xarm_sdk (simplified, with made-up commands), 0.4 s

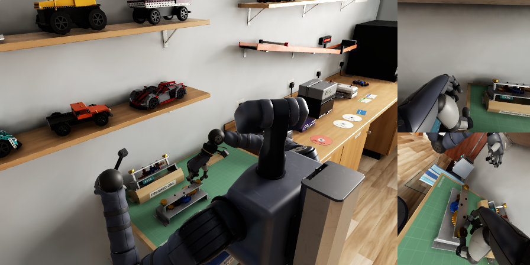R 482 -110 80, 0 0 -100, 25 97 0, 10, tips 16 29 107, 18 64 108, 6 44 67, -9 40 60, -21 40 54. L 559 227 192, 26 -55 -79, -91 -42 0, 22, tips 16 -21 106, 17 -72 108, 6 -43 74, -10 -41 66, -21 -39 59. Base. Camera -296 554 848, 67 -59 -45, -67 -75 -3
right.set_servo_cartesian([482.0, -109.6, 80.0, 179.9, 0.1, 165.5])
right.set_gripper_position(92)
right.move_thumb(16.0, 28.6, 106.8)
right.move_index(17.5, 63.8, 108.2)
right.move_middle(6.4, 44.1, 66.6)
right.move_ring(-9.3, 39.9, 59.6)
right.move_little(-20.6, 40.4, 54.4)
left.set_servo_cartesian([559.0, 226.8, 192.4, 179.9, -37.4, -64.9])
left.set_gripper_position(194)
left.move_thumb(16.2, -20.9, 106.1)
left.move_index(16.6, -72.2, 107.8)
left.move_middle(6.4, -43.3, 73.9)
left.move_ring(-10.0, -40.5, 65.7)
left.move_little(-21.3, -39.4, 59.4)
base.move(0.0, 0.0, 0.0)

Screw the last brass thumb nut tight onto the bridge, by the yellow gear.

right.set_servo_cartesian([481.3, -112.7, 78.9, 179.9, 0.1, 155.7])
right.set_gripper_position(0)
right.move_thumb(19.2, 47.0, 98.1)
right.move_index(21.7, 44.8, 97.1)
right.move_middle(6.4, 44.1, 63.0)
right.move_ring(-9.4, 40.9, 57.1)
right.move_little(-20.7, 40.4, 51.9)
left.set_servo_cartesian([559.7, 226.8, 192.0, 179.9, -37.4, -64.9])
left.set_gripper_position(195)
left.move_thumb(16.1, -20.8, 106.1)
left.move_index(16.3, -72.5, 107.5)
left.move_middle(6.4, -43.6, 73.8)
left.move_ring(-10.0, -40.7, 65.2)
left.move_little(-21.0, -39.5, 59.5)
base.move(-0.1, 0.0, 0.0)
